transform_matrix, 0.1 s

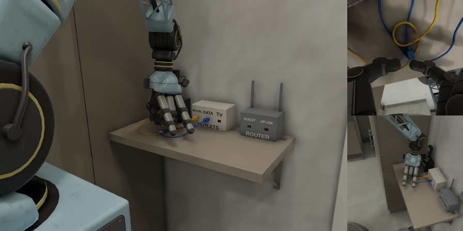R 646 239 28, -13 2 -99, -34 -94 3, 16, tips 0 -21 158, 30 125 157, 0 18 160, -30 125 157. Camera -29 -351 329, 75 59 -29, 61 -79 -3
matrix: 0.931 -0.342 -0.127 0.646 -0.343 -0.939 0.018 0.239 -0.125 0.027 -0.992 0.028; gripper: 0.016; thumb: 0.000 -0.021 0.158; index: 0.030 0.125 0.157; middle: 0.000 0.018 0.160; ring: -0.030 0.125 0.157

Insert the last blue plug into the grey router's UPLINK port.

matrix: 0.975 -0.186 -0.124 0.651 -0.188 -0.982 -0.004 0.233 -0.121 0.028 -0.992 0.031; gripper: 0.015; thumb: 0.000 -0.020 0.157; index: 0.030 0.126 0.157; ring: -0.030 0.126 0.157
